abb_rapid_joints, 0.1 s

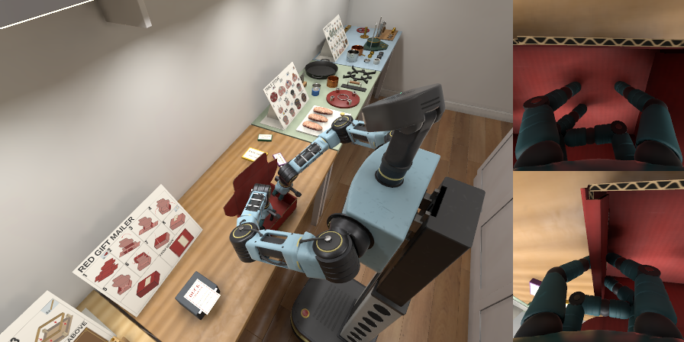R joints 67 30 -101 96 49 -76 -10, 468 -125 50, 26 -17 -95, 6 99 -16, 7, tips 18 -6 128, 19 18 131, -19 15 127, -19 26 84. L joints 63 17 -97 76 67 -71 -26, 453 43 17, 0 1 -100, 3 100 1, 44, tips 19 29 131, 19 -31 130, -19 -25 131, -19 -27 85. Torso joints 767. Base. Camera 22 534 1059, 46 -51 -73, -78 -62 -7
T_ROB_R: MoveAbsJ [67.2,29.9,-101.5,96.1,48.6,-76.0,-10.3], vmax, fine, tool0;
T_ROB_R: g_MoveTo 7.0;
T_ROB_R: Set_thumb [17.7,-5.5,127.6];
T_ROB_R: Set_index [18.6,17.7,130.7];
T_ROB_R: Set_middle [-18.6,14.6,127.4];
T_ROB_R: Set_ring [-18.6,25.8,83.9];
T_ROB_L: MoveAbsJ [63.2,16.8,-97.1,76.4,67.2,-70.9,-26.4], vmax, fine, tool0;
T_ROB_L: g_MoveTo 44.4;
T_ROB_L: Set_thumb [19.2,29.3,131.4];
T_ROB_L: Set_index [18.6,-31.3,130.1];
T_ROB_L: Set_middle [-18.6,-25.1,130.5];
T_ROB_L: Set_ring [-18.6,-27.2,85.0];
Set_torso [766.7];
Set_base [0.0,0.0,0.0];

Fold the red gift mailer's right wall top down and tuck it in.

T_ROB_R: MoveAbsJ [66.9,29.6,-101.3,95.6,49.0,-76.0,-10.1], vmax, fine, tool0;
T_ROB_R: g_MoveTo 17.6;
T_ROB_R: Set_thumb [17.7,-13.5,127.6];
T_ROB_R: Set_index [18.6,27.7,131.7];
T_ROB_R: Set_middle [-18.6,22.1,126.8];
T_ROB_R: Set_ring [-18.6,25.9,84.6];
T_ROB_L: MoveAbsJ [62.7,16.8,-97.3,76.0,66.7,-70.0,-26.4], vmax, fine, tool0;
T_ROB_L: g_MoveTo 45.8;
T_ROB_L: Set_thumb [19.3,28.1,131.8];
T_ROB_L: Set_index [18.6,-33.6,130.1];
T_ROB_L: Set_middle [-18.6,-32.8,131.5];
T_ROB_L: Set_ring [-18.6,-27.6,84.4];
Set_base [-0.1,-0.1,0.0];
